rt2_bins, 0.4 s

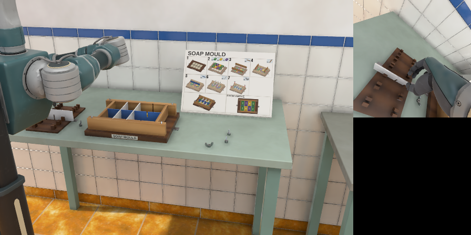R 403 235 97, -1 -1 -100, 97 25 -1, 20, tips 15 29 124, 24 64 125, 7 64 125, -10 40 66, -21 39 60. Base. Camera -636 -881 669, 81 41 -42, 45 -89 -1

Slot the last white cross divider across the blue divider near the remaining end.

0 128 129 122 127 128 129 202 128 128 128 128 128 128 128 128 128 128 128 128 128 128 128 128 128 128
